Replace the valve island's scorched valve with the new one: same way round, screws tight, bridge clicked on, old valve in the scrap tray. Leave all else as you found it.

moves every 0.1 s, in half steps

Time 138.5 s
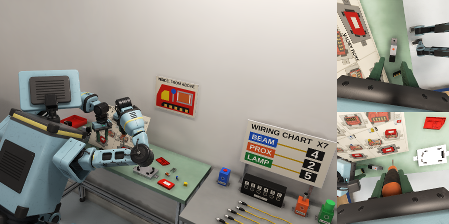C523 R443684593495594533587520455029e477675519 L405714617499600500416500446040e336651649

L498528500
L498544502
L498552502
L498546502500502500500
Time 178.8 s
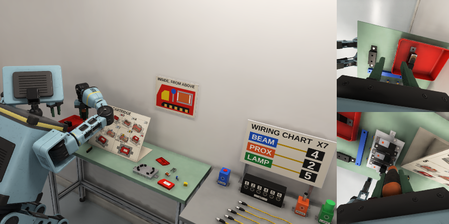C523 R363700667500600500600500492029e413667613 L301713699500600501551499586040e227679691

R500508502500616500500e502486492
R500508502500620502500e502486492
R500508502500622502500e500482492
R498508502500622500500
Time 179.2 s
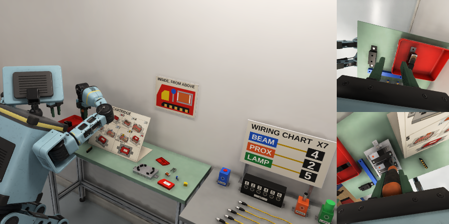C523 R363700667499600500566501425029e413663611 L301713699500600501551499586040e227679691

R498508502500620500500
R498508502502620502500
R500508502502620502500
R498506502502622502500e499476488
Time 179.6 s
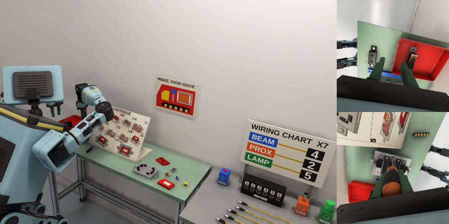C523 R363701667500600501472501404029e412658609 L301713699500600501551499586040e227679691

R498506502502622502500
R498506502502620500500
R500506502502620502500e493474490
R500506502502620502500
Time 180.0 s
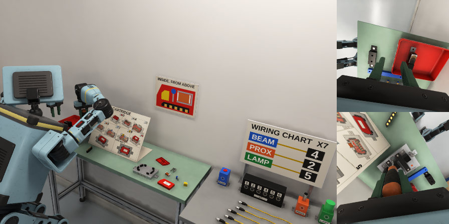C523 R363701667500600501412501452029e411654608 L301713699500600501551499586040e227679691

R500506502502620502500
R498506502500620500500
R498506502500620500500e483468491
R498506502502620500500
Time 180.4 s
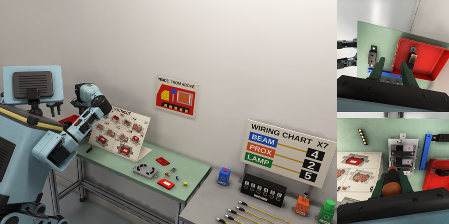C523 R363701667501600501408500539029e408648605 L301713699500600501551499586040e227679691

R500506502502620500500
R500506502502622502500
R500506502500622502500e477468489
R498506502500620500500
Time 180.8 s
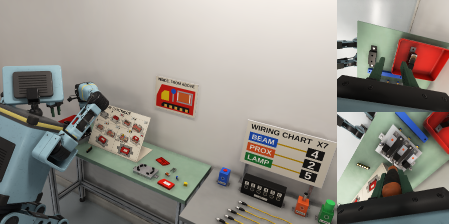C523 R363701667500600500473500596029e404641603 L301713699500600501551499586040e227679691

R498506502500620500500
R498506500502612500500
R498506500502570500500
R500506502500526500500
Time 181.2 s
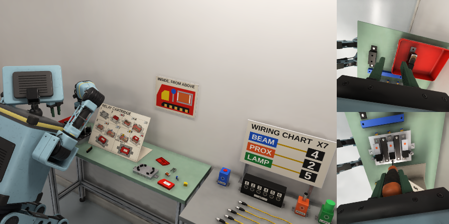C523 R363701667501600500545499589029e399636601 L301713699500600501551499586040e227679691

R500506502500506502500
hold
hold
R498496502
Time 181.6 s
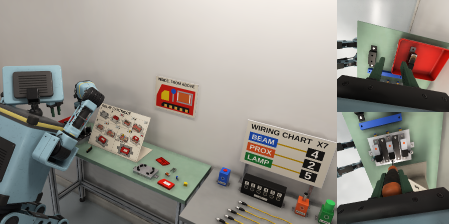C523 R363701667501600500547499588029e399635601 L301713699500600501551499586040e227679691

R498488502500490500500e510510503
R498486500500450500500e529532512
R502494498500406500500
R502498500500386500500
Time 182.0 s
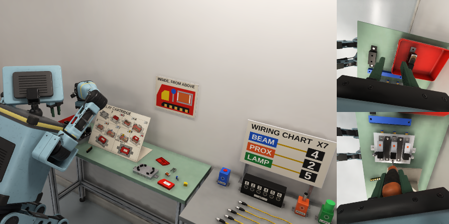C523 R363699667501600501512499599029e404641603 L301713699500600501551499586040e227679691

R500500502500382500500
R500500502500380498500
R500500500500380498500
R500500500500380498500e513526511
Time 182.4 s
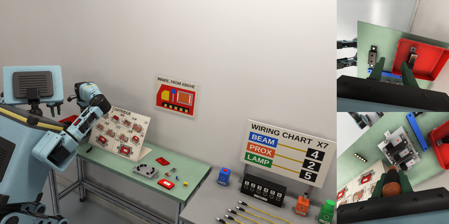C523 R363699668501600501431500572029e408648606 L301713699500600501551499586040e227679691

R500500500500380498500
R500500500500382500500
R500500500498382500500
R500500500500380498500e506520508
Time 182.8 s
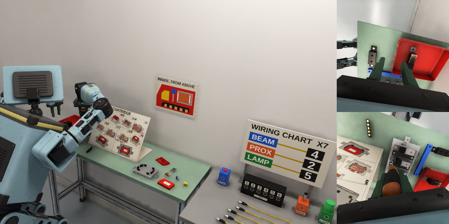C523 R363699668500600501400500491029e411654608 L301713699500600501551499586040e227679691

R500500500500380498500
R500498500500380500500
R500500500500382500500
R500500500500382500500
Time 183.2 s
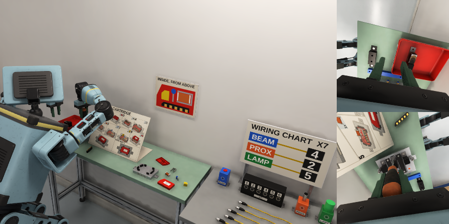C523 R363699668499600502455501411029e413661611 L301713699500600501551499586040e227679691

R500500500500380498500e502518508
R500500500500382498500
R498500500500380498500
R500500500500380500500
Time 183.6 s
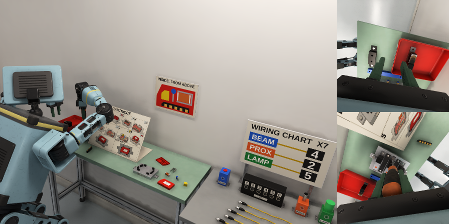C523 R363699668499600501531501405029e413664612 L301713699500600501551499586040e227679691

R500500500498382500500
R500500500500380498500e498510506
R500500500500382498500
R502498500500380498500
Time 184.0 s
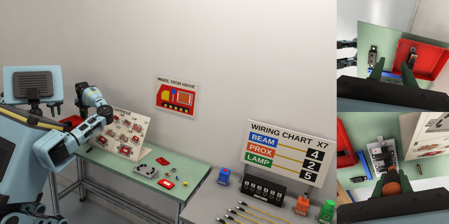C523 R363699668500600500593500464029e413667614 L301713699500600501551499586040e227679691

R502502500500388500500
R500510500500430500500
R500518500500482500500e504522504
R500514500500546500500
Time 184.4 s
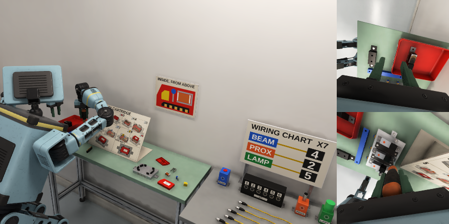C523 R363701668500600500599500515029e413672615 L301713699500600501551499586040e227679691

R498506500500594500500
R498506500500616500500
R500506502500620502500
R500506502500620502500
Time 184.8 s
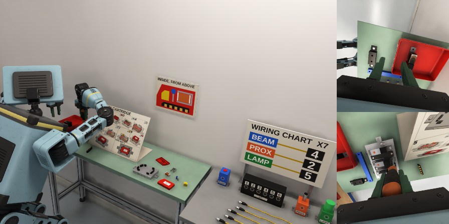C523 R363701668500600500581500441029e413670614 L301713699500600501551499586040e227679691

R498506502500622502500e505486490
R498506500502622502500
R498508500502620502500
R498506502502620502500e503482490
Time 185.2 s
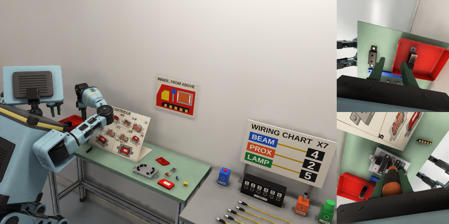C523 R363701667500600501505501400029e413666613 L301713699500600501551499586040e227679691

R498506502502622502500
R498506502502620502500
R500506502502622502500
R500506502502620502500e501478488
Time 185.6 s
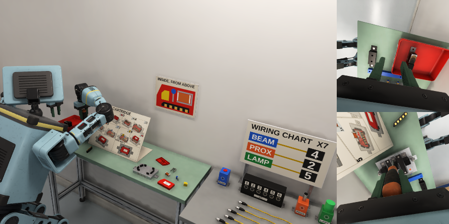C523 R363701667501600501425501434029e413662611 L301713699500600501551499586040e227679691

R500506502502620502500
R498506502502622502500
R498506504502622502500
R498506504502620502500e493472490
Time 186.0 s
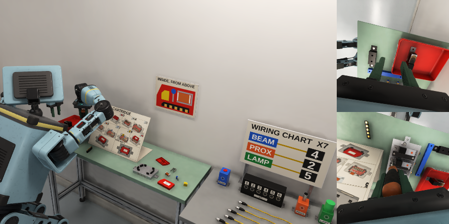C523 R363701667501600501401501517029e412657609 L301713699500600501551499586040e227679691

R500506502502622502500
R500506502502620500500
R500506502502622500500
R500506502502622500500
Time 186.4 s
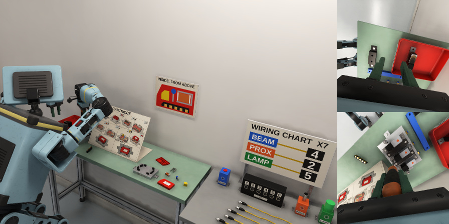C523 R363701667501600501452500587029e410651607 L301713699500600501551499586040e227679691

R500506502502622500500e487470487
R500506502500622500500
R500506502500614502500
R500506500500572500500
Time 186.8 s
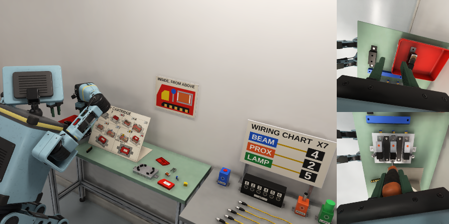C523 R363701667501600500537500593029e407645605 L301713699500600501551499586040e227679691

R500506500500526500500
hold
hold
R500494500
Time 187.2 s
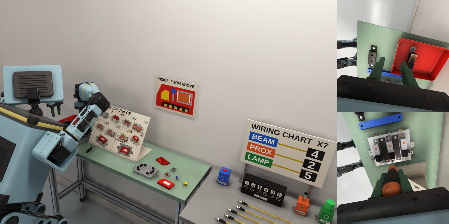C523 R363701667501600500547499588029e406644604 L301713699500600501551499586040e227679691

R500486500500492500500
R500484500500452500500
R500494500500406500500
R502500502500384500500e514524509
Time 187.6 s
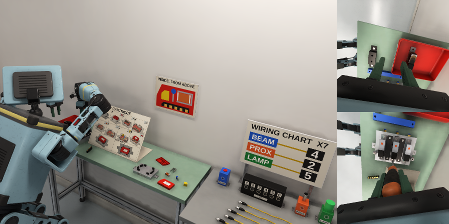C523 R363699667501600501501499600029e408647605 L301713699500600501551499586040e227679691

R502500502500382498500
R500498500500382498500
R498500500500382500500
R500500500500380500500
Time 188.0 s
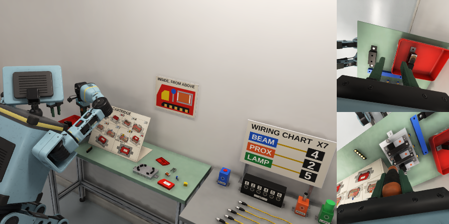C523 R363699668500600501423500564029e410652607 L301713699500600501551499586040e227679691

R500500500500380498500
R500500500500382498500e505522510
R500500500500380500500
R500500500500380500500
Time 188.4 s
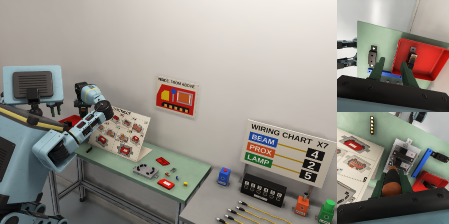C523 R363699668500600502402500480029e412658610 L301713699500600501551499586040e227679691

R500500500500380498500
R500500500500382498500e502518508
R500500500500382500500
R500500500500380500500
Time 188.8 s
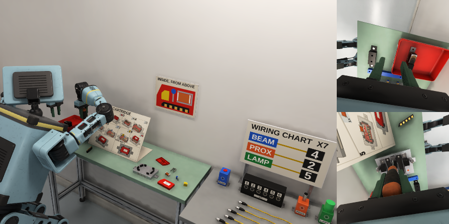C523 R363699668499600502454501411029e413663611 L301713699500600501551499586040e227679691

R500500500500382498500
R500500500500380498500
R500498500500380500500e498512508
R500500500498382500500
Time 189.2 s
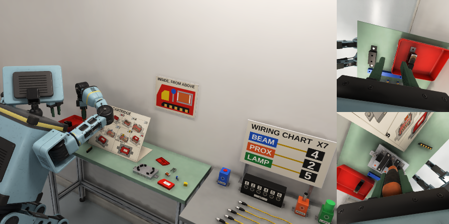C523 R363699668499600501541501409029e413667613 L301713699500600501551499586040e227679691

R500500500500380498500
R500500500500380498500
R500500500500380500500
R502498500500382500500
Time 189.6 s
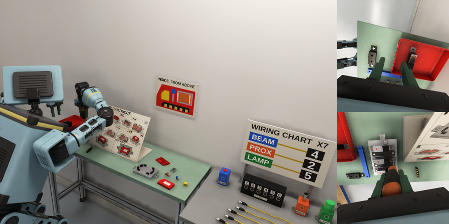C523 R363699668499600500597501475029e412671615 L301713699500600501551499586040e227679691

R500502500500390498500e498508504
R500510500500430498500
R500518500500482500500e506498494
R500514500500546500500e506492492
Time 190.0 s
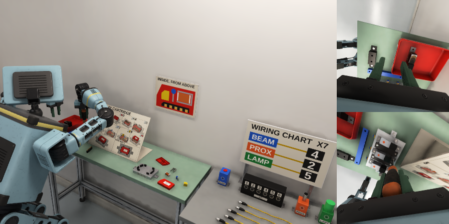C523 R363701668500600500599500511029e413672615 L301713699500600501551499586040e227679691

R500506500500594500500e504488492
R500506500500616500500
R500506502500620502500
R500506502500622502500
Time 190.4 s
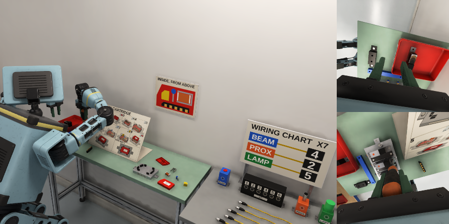C523 R363701668500600500566500425029e413669614 L301713699500600501551499586040e227679691

R498506500500622502500e505480488
R498504500502620502500
R498504500502620502500
R498504502500622502500
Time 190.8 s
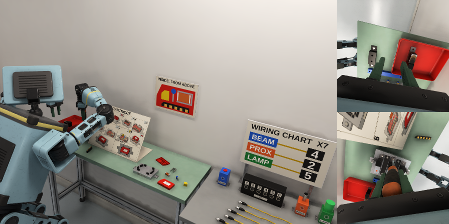C523 R363701667500600501493501400029e413665612 L301713699500600501551499586040e227679691

R498504502500620502500
R498504502502620502500
R498504502502620502500e499478490
R498504502502620502500
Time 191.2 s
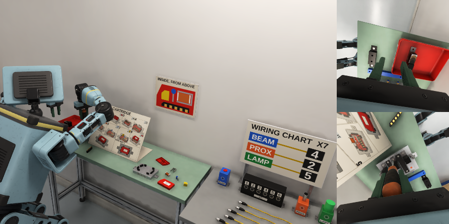C523 R363701667500600501418501443029e413661610 L301713699500600501551499586040e227679691

R498504502502620502500
R498504502502620502500
R500504502502620502500e495474490
R500504502502620502500
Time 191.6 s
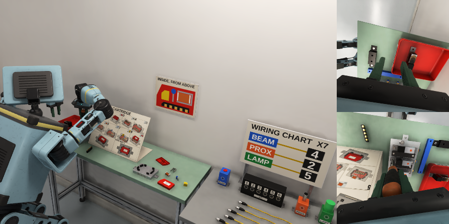C523 R363701667501600501404500529029e411656608 L301713699500600501551499586040e227679691

R498504502502620500500
R498504502502618500500
R500504502502620500500e487470489
R500504502502620502500
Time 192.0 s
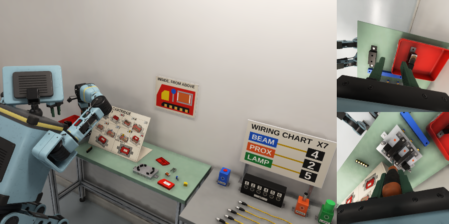C523 R363701667501600500463500593029e409650606 L301713699500600501551499586040e227679691

R500504502502620500500
R498504502500620500500
R500504502500612500500
R500504500500570500500e488480491
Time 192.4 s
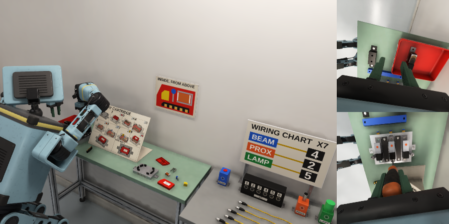C523 R363701667501600500546500589029e405643604 L301713699500600501551499586040e227679691

R500504500502526500500
hold
hold
R500494502
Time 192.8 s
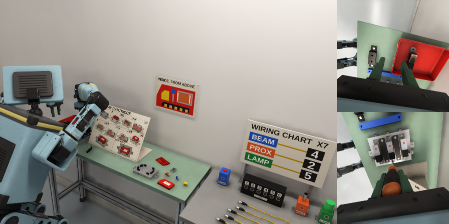C523 R363701667501600500548499588029e405643604 L301713699500600501551499586040e227679691

R500484502500490500500
R500484500500450500500
R500494500500406500500e523540515
R500500500500384498500
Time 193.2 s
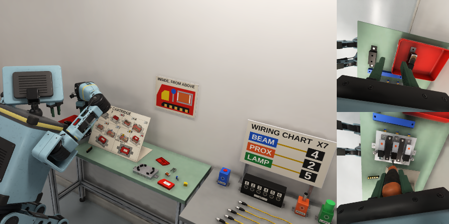C523 R363699667501600501502499600029e407646605 L301713699500600501551499586040e227679691

R502500500500382498500
R500498500500380498500
R500500500500382500500
R500500500500386500500
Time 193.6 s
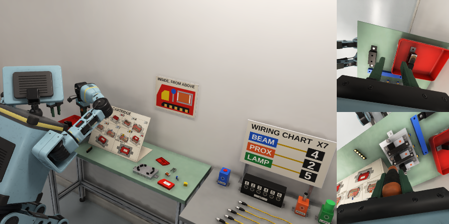C523 R363699667500600502417499556029e411655608 L301713699500600501551499586040e227679691

R500500500500394498500e504512506
R500500500500392498500
R500498500500384498500e504514506
R500500502500382500500
